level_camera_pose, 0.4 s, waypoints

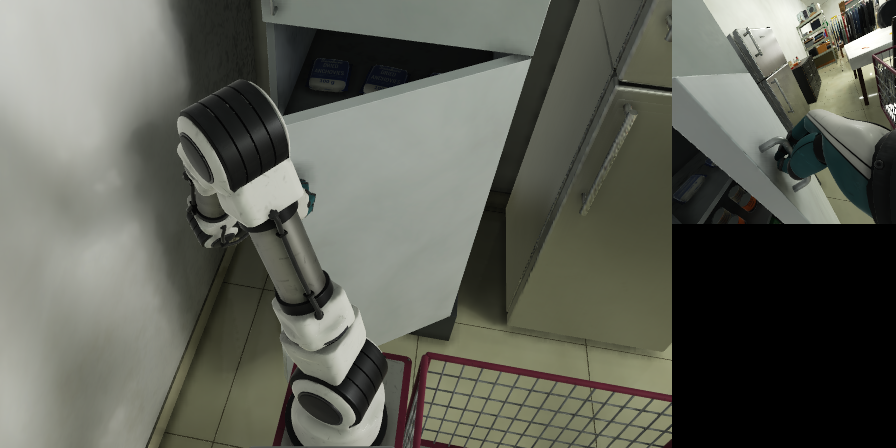R -55 861 867, 9 47 88, 99 0 -10, 0, tips 14 46 122, 22 55 126, 4 53 123, -13 60 123. Camera 1880, 2 75 66, 100 -3 0
R486715467509547588599500490000t500500500i500500500m500500500r500500500

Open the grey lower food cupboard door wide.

R486714464510547588599500489082t502442500i499541500m501548502r501542497
